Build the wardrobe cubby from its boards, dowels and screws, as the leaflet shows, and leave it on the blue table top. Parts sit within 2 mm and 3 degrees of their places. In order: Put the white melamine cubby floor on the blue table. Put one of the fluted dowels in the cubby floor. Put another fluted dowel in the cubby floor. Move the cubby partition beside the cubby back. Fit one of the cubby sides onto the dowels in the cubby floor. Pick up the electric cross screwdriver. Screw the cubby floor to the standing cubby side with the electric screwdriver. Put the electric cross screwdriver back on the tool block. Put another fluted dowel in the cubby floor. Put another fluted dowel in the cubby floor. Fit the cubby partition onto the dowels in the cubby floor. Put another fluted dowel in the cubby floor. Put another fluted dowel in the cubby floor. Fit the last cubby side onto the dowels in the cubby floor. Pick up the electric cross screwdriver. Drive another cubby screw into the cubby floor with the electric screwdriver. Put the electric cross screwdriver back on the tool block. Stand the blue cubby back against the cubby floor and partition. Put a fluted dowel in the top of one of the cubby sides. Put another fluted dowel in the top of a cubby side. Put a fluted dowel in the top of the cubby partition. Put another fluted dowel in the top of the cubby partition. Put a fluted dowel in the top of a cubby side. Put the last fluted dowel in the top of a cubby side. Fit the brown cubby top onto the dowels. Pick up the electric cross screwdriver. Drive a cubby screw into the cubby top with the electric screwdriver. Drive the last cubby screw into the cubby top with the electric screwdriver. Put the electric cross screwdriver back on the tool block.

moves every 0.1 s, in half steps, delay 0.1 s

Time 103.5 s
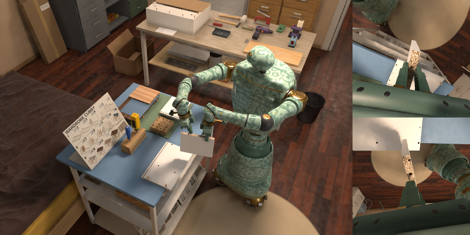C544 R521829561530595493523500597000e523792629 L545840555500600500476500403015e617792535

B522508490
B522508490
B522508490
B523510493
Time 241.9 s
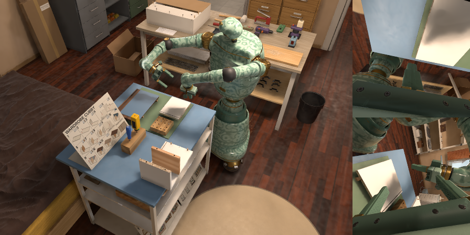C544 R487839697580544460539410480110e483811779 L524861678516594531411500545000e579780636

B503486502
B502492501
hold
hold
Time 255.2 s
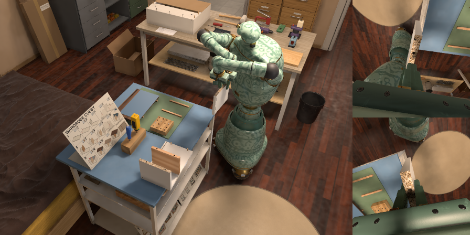C544 R582822657500600496583498445016e545762722 L569806637517595526417500555000e628749600

B487536465
B489532470
B491527475
B492521480
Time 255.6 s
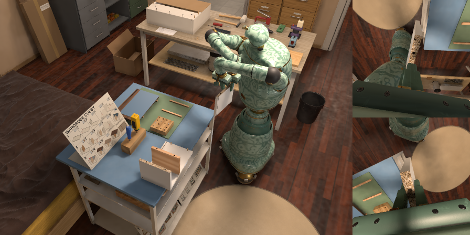C544 R588822652499600496577498437016e558762720 L573806634519595524423500563000e627749591

B494514486
R501496503 B497508492
hold
L499500502 B500503497
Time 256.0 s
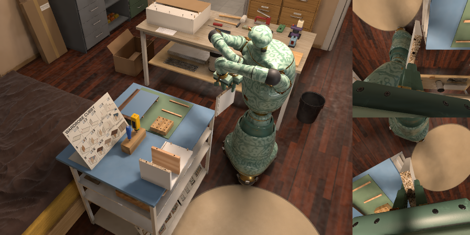C544 R590822650499600496575498434016e564762719 L574806633520595523425500566000e627749587

B501507494
B501511490
B501515487
B502521483
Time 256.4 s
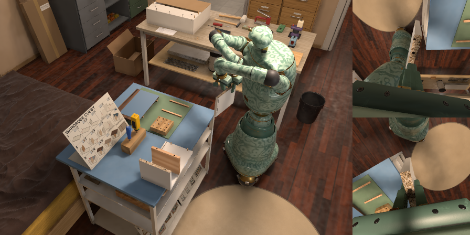C544 R590822649499600496573498432016e566762718 L573806633521595522427500568000e625749584

B503526479
B503529477
B504531474
B504534470
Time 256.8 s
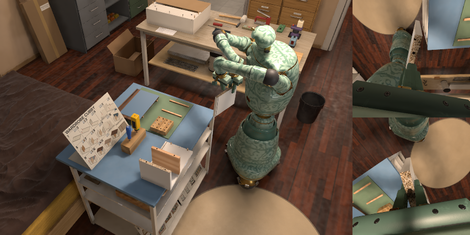C544 R589821644499600496569498428016e570763711 L572806628522595521431500573000e621751575

B503536466
B503538463
B504542461
B505546459
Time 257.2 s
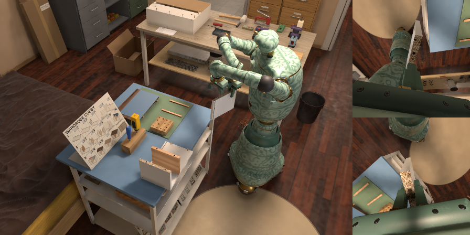C544 R586822634498600496559498419016e576763701 L567806620524595518441500581000e609751560

B506549457
B506551454
B506553452
B506555451
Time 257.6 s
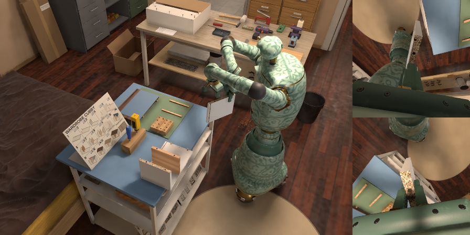C544 R582822624498600497549498413016e579764693 L561806613527595515451500587000e597751550

B506557449
B507559448
R506500496 B510562444
L534488489501500503500 B508561446
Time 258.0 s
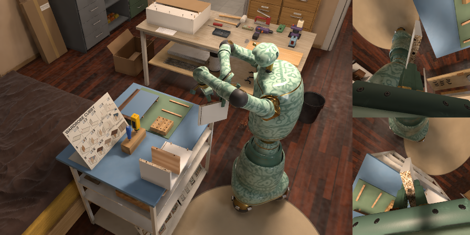C544 R569824614500600497534497406016e584763681 L547808606531595510466501594000e580751536

L544484487 B506561447
B506561446
B506563445
L469522528 B507566445
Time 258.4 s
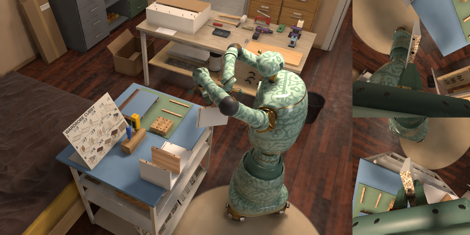C544 R567820595496600499517500401016e587762667 L543804592529595507484498599000e553749525

B509562445
B509559445
B507558447
B506558449
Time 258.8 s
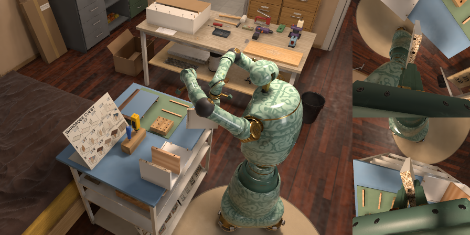C544 R554821593497600498501498400016e587763660 L531806593531595500499500600000e534750524

B507557449
B507555450
B506553452
B506551455
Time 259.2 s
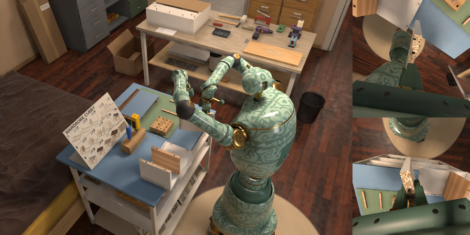C544 R542822586497600498485498401016e586763647 L519806590531595495515500599000e512750521

B505549457
B505546459
B505544461
B504541463
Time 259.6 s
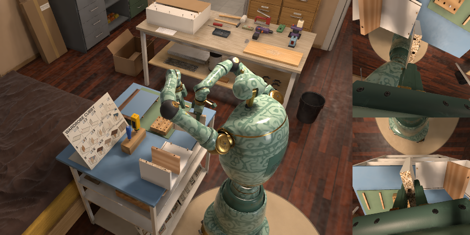C544 R530822581497600499471498404016e582763634 L508806589530595491529500596000e488750522

B504538466
B503534470
B503530473
B503527476
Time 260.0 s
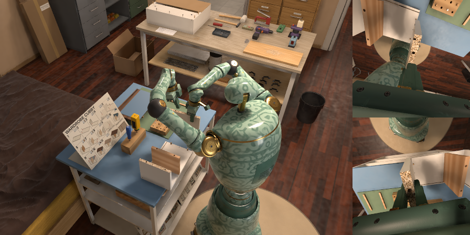C544 R523822580497600499463498407016e580763628 L502806589529595489537500593000e478750523

B502524479
B501520482
R503500499 B501516486
B501512490
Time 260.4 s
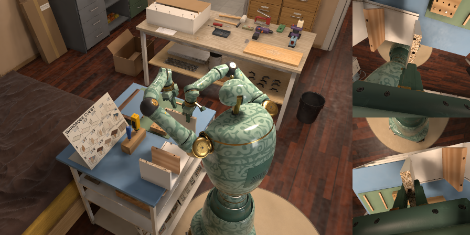C544 R518822579497600500457498410016e578763623 L498806589528595487543500590000e469750526

B501507493
B501503497
hold
hold
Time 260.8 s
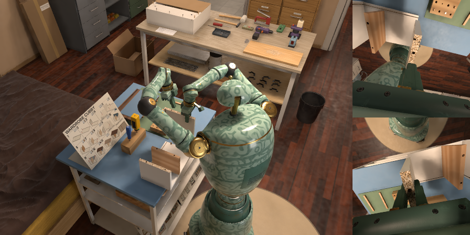C544 R517822579496600500456498410016e577763622 L496806590528595486544500590000e465750527

hold
R501528498 L501532498
R501558498 L500562500
R500568500500500500500 L497570501
R500566500 L497570501501498498500
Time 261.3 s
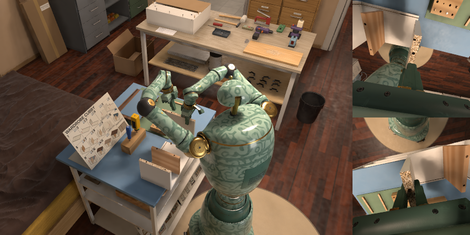C544 R517828578496600500456498410016e575766623 L496813589528595486544500590000e464752528

R504564497 L500570500
R504564497 L500568500
R501564498500500500500 L500570500499500497500
R500560500 L498566499e493518510
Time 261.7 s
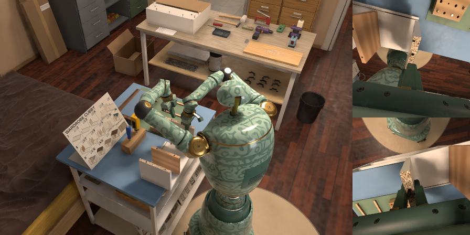C544 R517845579497600500455498411016e572777624 L496830590529595486543500590000e459761531

R500536500 L499540497e499506506
R503510499 Le499500497
L503500499
hold
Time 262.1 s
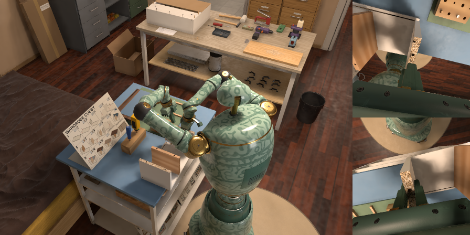C544 R517851579497600499455498411016e571779625 L496837590530594486543500590000e459763532

hold
hold
R499502497 L501502498
L501504498
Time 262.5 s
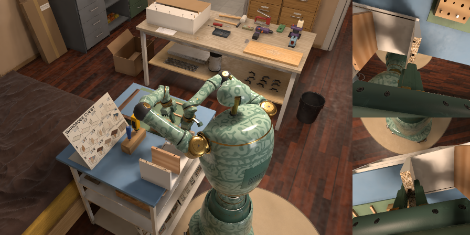C544 R517851579497600499455498411016e571779625 L496837590530594486543500590000e459763532

hold
hold
hold
R498504504 L501510498499498502500
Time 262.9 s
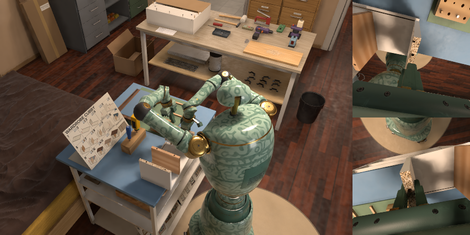C544 R517852578497600499455498411016e571780625 L496837590530594486543500590000e458763532

R497506505 L499518497499496502500
R498508504 L498520499
R500510500 L500516500
R501512498 L500514500
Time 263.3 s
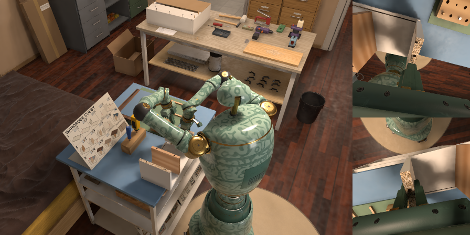C544 R516853579497600499455498411016e571780625 L495840589529595486542501591000e458764533

R501512498 L501514498
R500512500 L503516499
R500516500 L500516500
hold
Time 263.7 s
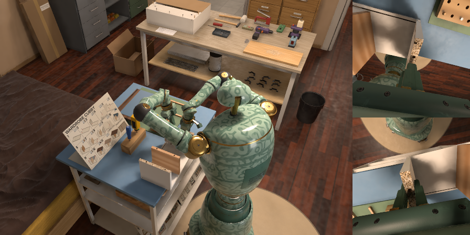C544 R516855579497600500456499410016e570781625 L496843589529595486542501591000e458766534

L500504500
hold
hold
L500510500
R500514500 L497518501
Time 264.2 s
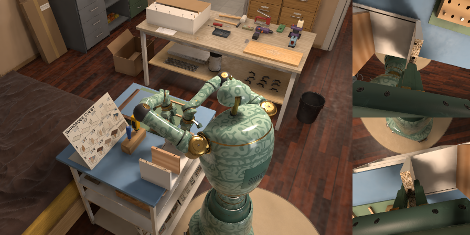C544 R516855579497600500456499410016e570781624 L496844589529595486542501591000e458766534

L497520501501500498500
R500516500 L499520502
R501520498 L500522500
R501526498 L500526500
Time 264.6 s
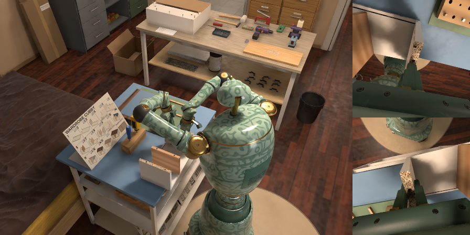C544 R516856579498600500456499410016e570782624 L495847589530594486542500591000e457768534

R501530498499500502500 L500530500
R501532498 L500534500
R501534498 L500534500
R501532498 L500532500
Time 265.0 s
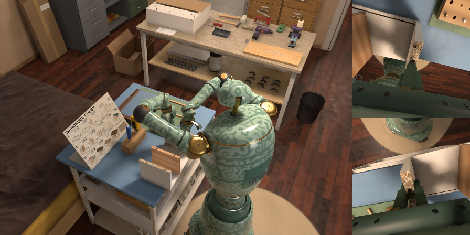C544 R516857579498600500456499410016e569783624 L495849589530595487542500591000e457769535

R501534498 L499534502e491522500
R501534498 L499536502e490526502
R501534498 Le494520504
R501532498
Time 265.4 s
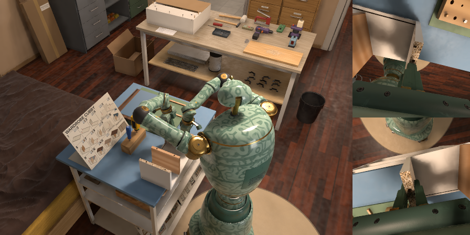C544 R516858579498600500455499410016e569784624 L495850589529595486542500591000e456772535

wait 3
R501534498 L500534500
hold
hold
R501526498 L500524500
R501520498 L501514498
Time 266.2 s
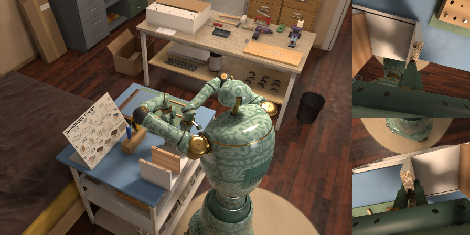C544 R516858579498600500455499411016e569784624 L495850589529595486542500591000e455772535

R501512498 L501504498
R501508498498500499528 L501494498
R503506499 L503492499
hold
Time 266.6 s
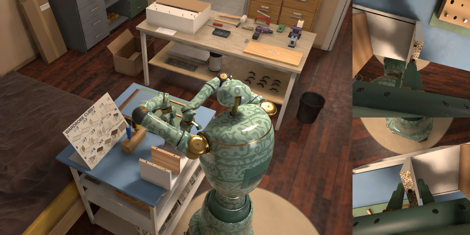C544 R516859579498600500455499411044e569783624 L495849589530594486542500591000e455771534

hold
R500498500 L498500499
R498480499 L488488503
R500460500 L478474510
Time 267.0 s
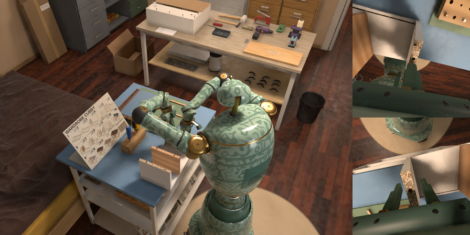C544 R516857579498600499455499410044e570783624 L495847589530594486542500591000e455771534

R503452499 L472468513
R501454498 L472466513
R500472500 L473456511499500502500
L464448510500500504500
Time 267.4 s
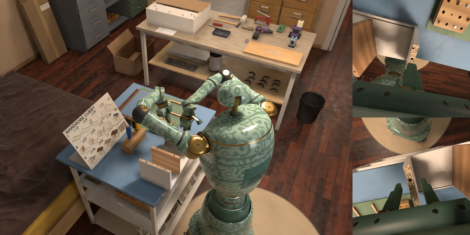C544 R516846579498600499456498410044e571776624 L487838593530595486542500591000e457767532

L433468515504500511500
L399494521506502516540e497504496
L383506523507502519540
L381508524509500519540
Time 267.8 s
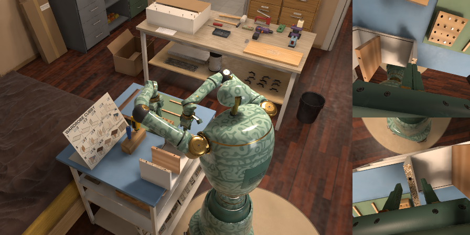C544 R516846579498600499456498410044e571776624 L471833596522597489543500590015e457766531

L383506524509500519540e496518509
L385508524509502519535
L390516522509502519500
L405522519507500519500
